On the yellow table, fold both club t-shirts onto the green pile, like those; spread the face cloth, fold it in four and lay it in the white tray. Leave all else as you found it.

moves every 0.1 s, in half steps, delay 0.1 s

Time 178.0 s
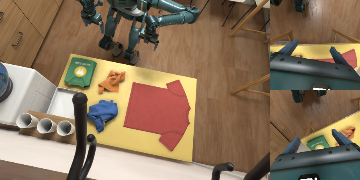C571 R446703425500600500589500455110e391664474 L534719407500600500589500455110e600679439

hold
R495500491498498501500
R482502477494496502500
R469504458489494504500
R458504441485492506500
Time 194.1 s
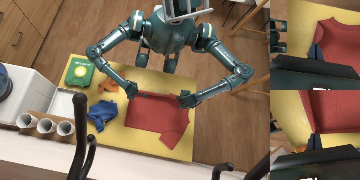C571 R510749335507594534482534408004e453690369 L589736317513594533485535407003e649667332

R495502482510500498500 L490512452511500500500
R495504482510500498500 L490518452511498500500
R497506482512500498500 L491522454511500500500
R496508484512500498500 L492526456511500500500
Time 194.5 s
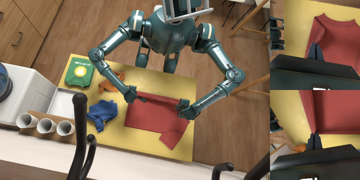C571 R509750331508590542483543411004e457691365 L587739305512590542485543411003e638674327

R499510485512500498500 L493532460513500499500
R498512488512500498500 L493538466513500501500
R498514490514500497500 L494544472513500501500
R499514492514500497500 L497544480513500501500
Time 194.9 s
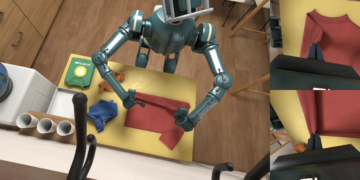C571 R509752328510585551484552416004e462694361 L586748297511585551484552416003e627684324

R498512494510500498500 L498538488511500500500
R499510498508498499500 L499528496506500500500
L500516500
hold
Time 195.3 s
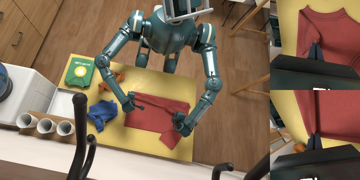C571 R508754327511582556485557419004e464696359 L585754296511582556484557419003e622690324

hold
hold
R499498498498500501510 L499498498500500500510
R499496498498500501512 L499496498498500501514
R499496498498500501500 L499496498e502490499
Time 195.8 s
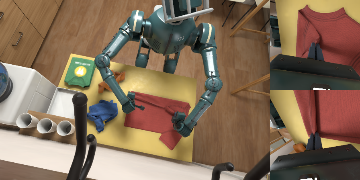C571 R508754327511583555485556419012e464695359 L585754295511582556484557419011e622690324

R499496496496500501507 L500496496496500501509e503486501
R499496492493500503500 L497496493493500503500
R498496488490500502500 L498496490490500502500
R495496476482500503500 L496496474482500503500
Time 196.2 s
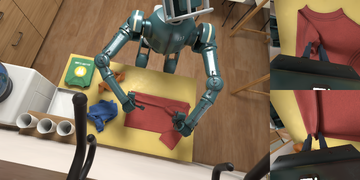C571 R508753326510584553484554417023e464695360 L585753294510584553484554417024e622688324

R492496462474500504500 L491494459476500505500
R492496456474500506500 L490494452474500506500
R492498458480500503500 L492498456478500504500
R496498474488500502500 L494498472488500502500
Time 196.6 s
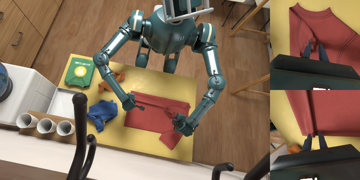C571 R507752318507593537483537409023e463692360 L583752285507593537482537409024e623685324

hold
L500500500
hold
hold
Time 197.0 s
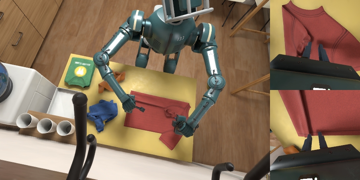C571 R506752316506594534483534408023e463691360 L583752283507594534482534408024e622685324

L500500500
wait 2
R499494498498500501503 L499492498496494500503
R499488496496500500500 L499482496491486499505
R497480493492500501500 L498472494489480498500
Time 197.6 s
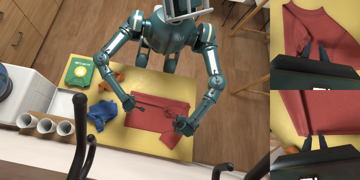C571 R506751315506594533483533407026e463691360 L583750283506595532485532407029e623684324

R497476486490500502500 L498470490487474499500e521466505
R497476482488500502500 L496468484482472498500
R497478480488500502500 L497472482484472498504
R496482478488500502500 L497476480484472498500
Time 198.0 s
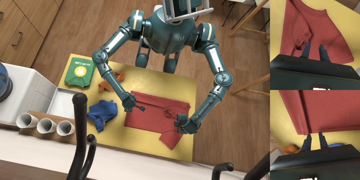C571 R505746312505597524482525405026e462688361 L582743280502598520507520402033e629676325

R494484474488500502504 L496480478484472498500
R494488474490500502500 L495484476484474498500
R496492474490500502500 L495490476484474498503
R498496477490500502500 L496496478485472499500
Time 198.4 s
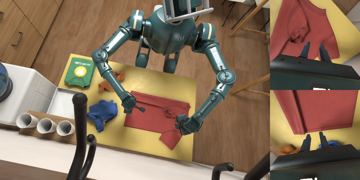C571 R504743306503599516482516403030e463686360 L581740275501600509528508404036e629673326

R497498480 L497498482486470503500
R496500484496500501500 L496500484489470504500e506488504
R497502486496500501500 L494502485489470504500
R496500484496500501500 L494500485489470504500
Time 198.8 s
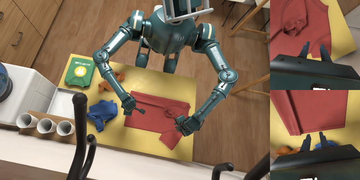C571 R504743302502599512482512402030e464686360 L580740271498600499549500413036e631671327

R495500482496500501500 L497500482490470506500
R497500482496500501500 L495502481490470506500
R497502482496500500503 L495502481490470506503
R497502482 L495502481490470506500
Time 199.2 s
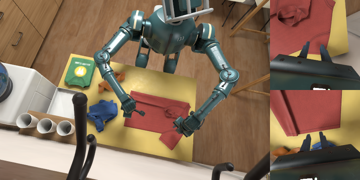C571 R503743299502600510481510402030e465686359 L579740267495599491566497425036e632670327

R497500482498500501500 L497502480491470505500
R497500480496500501500 L494502479491470504500e490494502
R494502479 L493504477489470504500e487492501
R494502479496500501500 L493502477490470506500
